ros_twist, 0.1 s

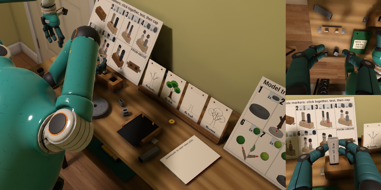R 481 136 113, 99 -5 -9, -5 -100 0, 21, tips 0 -19 144, 12 19 146, -12 19 146. L 392 331 162, 1 -1 -100, 0 -100 1, 45, tips 0 32 145, 12 -30 146, -12 -30 146. Base. Camera -188 -809 980, 51 52 -68, 72 -69 1

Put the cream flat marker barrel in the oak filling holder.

right_twist: {linear: {x: -0.003, y: -0.003, z: -0.021}, angular: {x: 0.00, y: 0.00, z: 0.00}}
right_gripper: {position: 0.007}
right_thumb: {thumb_x: 0.000, thumb_y: 0.000, thumb_z: 0.000}
right_index: {index_x: 0.000, index_y: 0.000, index_z: 0.000}
right_middle: {middle_x: 0.000, middle_y: 0.000, middle_z: 0.000}
left_twist: {linear: {x: 0.000, y: 0.000, z: 0.000}, angular: {x: 0.00, y: 0.00, z: 0.00}}
left_gripper: {position: 0.045}
left_thumb: {thumb_x: 0.000, thumb_y: 0.000, thumb_z: 0.000}
left_index: {index_x: 0.000, index_y: 0.000, index_z: 0.000}
left_middle: {middle_x: 0.000, middle_y: 0.000, middle_z: 0.000}
cmd_vel: {linear: {x: 0.000, y: 0.000}, angular: {z: 0.00}}
